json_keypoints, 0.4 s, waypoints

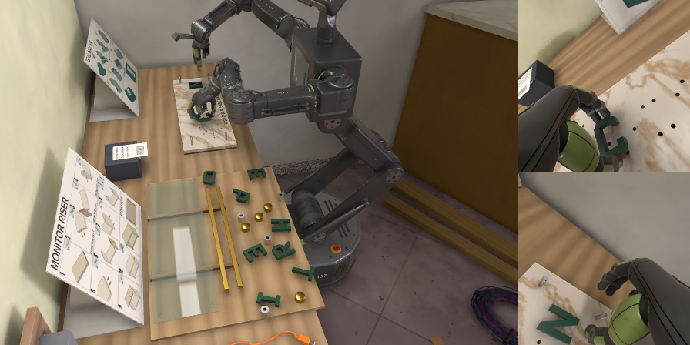R 438 -402 109, -1 0 -100, 0 -100 0, 50, tips 15 14 124, 24 79 125, 6 79 125, -10 40 66, -22 39 59. L 458 -85 51, 0 0 -100, -100 -2 0, 52, tips 15 -12 124, 24 -79 125, 6 -80 125, -10 -43 56, -22 -42 51. Base. Camera 562 1364 984, -17 -74 -65, -98 21 1
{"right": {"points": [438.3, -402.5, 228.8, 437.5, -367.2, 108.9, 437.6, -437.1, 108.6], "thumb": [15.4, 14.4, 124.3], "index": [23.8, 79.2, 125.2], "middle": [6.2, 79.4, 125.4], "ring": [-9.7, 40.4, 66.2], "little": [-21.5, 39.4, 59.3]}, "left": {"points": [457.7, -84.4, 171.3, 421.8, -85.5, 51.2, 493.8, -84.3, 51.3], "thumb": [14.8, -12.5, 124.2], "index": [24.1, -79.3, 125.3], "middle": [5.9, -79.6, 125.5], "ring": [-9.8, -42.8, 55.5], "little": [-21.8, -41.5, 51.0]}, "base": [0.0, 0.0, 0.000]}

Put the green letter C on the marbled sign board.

{"right": {"points": [438.3, -402.2, 228.9, 437.5, -367.2, 109.0, 437.6, -436.6, 108.8], "thumb": [15.4, 13.9, 124.3], "index": [24.0, 79.6, 125.0], "middle": [6.1, 79.5, 125.4], "ring": [-9.7, 40.4, 65.5], "little": [-21.4, 39.4, 59.3]}, "left": {"points": [457.0, -84.0, 163.4, 428.4, -85.7, 43.4, 485.5, -84.7, 43.4], "thumb": [17.5, -42.7, 117.3], "index": [22.5, -63.7, 123.4], "middle": [5.0, -65.7, 122.6], "ring": [-10.0, -43.1, 55.2], "little": [-21.3, -41.1, 51.5]}}
